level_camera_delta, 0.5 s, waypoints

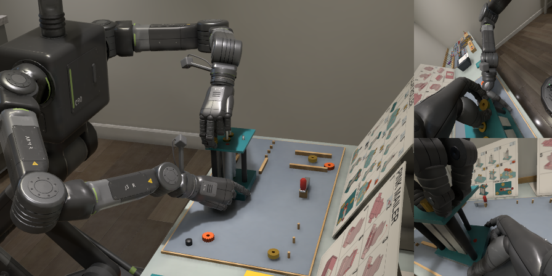R 7 795 1272, 24 64 73, 95 0 -31, 67, tips 16 -8 124, 16 102 125, 6 45 63, -10 43 56, -22 42 51. L -22 653 1288, 1 100 1, 31 -1 95, 17, tips 17 -30 124, 24 -63 125, 6 -62 125, -10 -41 58, -21 -41 53. Base. Camera 821, -3 45 89, 100 6 0

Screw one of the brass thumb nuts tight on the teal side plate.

R500501500500500500485t500525503i500475504m500499501r500500500l501499500 L501500499499466500507t500503500i500496500m500496500r500501501l500501501 B500500500
